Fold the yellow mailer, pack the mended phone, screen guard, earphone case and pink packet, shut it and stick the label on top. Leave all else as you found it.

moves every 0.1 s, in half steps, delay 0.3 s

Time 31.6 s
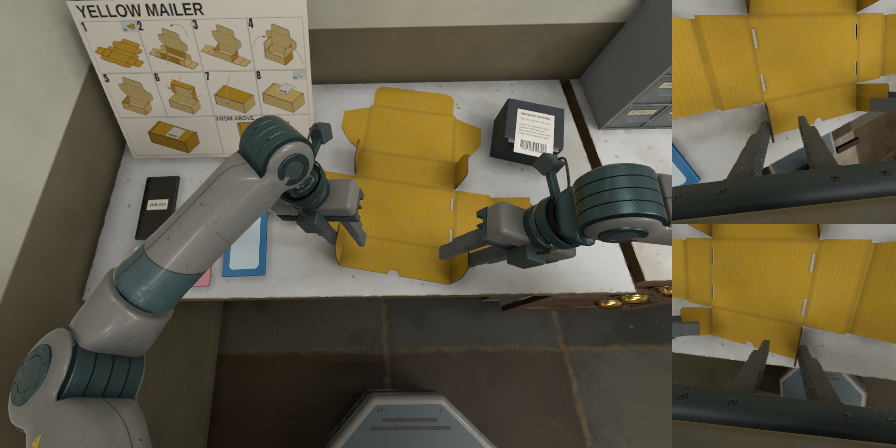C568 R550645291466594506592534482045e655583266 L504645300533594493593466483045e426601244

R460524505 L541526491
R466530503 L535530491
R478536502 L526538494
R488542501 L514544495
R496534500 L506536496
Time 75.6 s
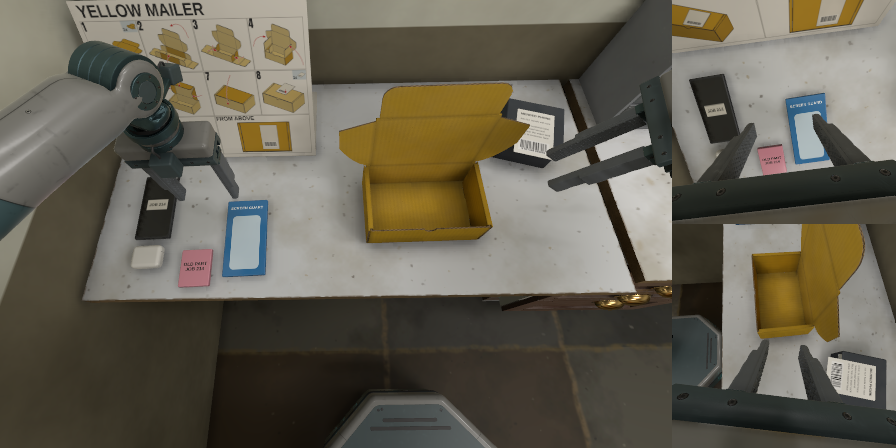C568 R585615318452587507519502598047e679563255 L435637321501600500600499503089e410556240

R485504612 L383560511e522536524
R484508583 L416552507
L454530502
hold
hold
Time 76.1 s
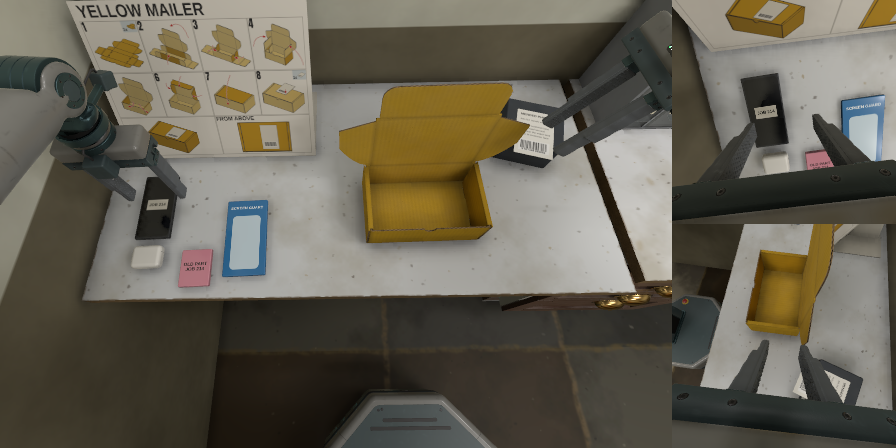C568 R586612334453588494497506600047e662562265 L407643324501600500600499504089e410561240

R504498500
R500498500500500500500
hold
hold
R502498498
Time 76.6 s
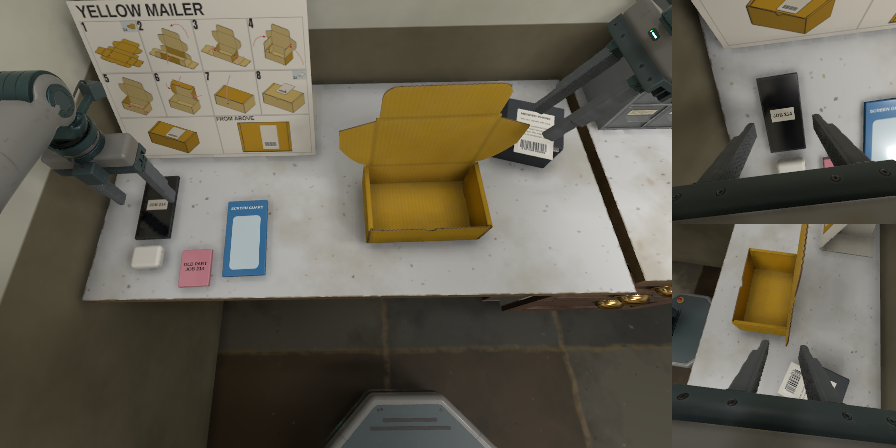C568 R584613340453588494497505600047e656561268 L402647325500600500600500504089e411563241

hold
L502496498
hold
R504500498
R506498498
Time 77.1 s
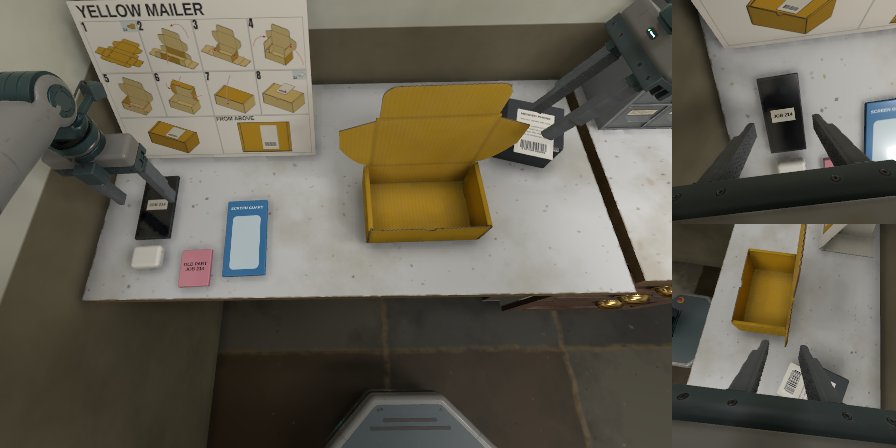C568 R584613340453588494497505600047e656561269 L401647325500600500600500504089e411563241

hold
hold
hold
hold
L502536498
L502568500
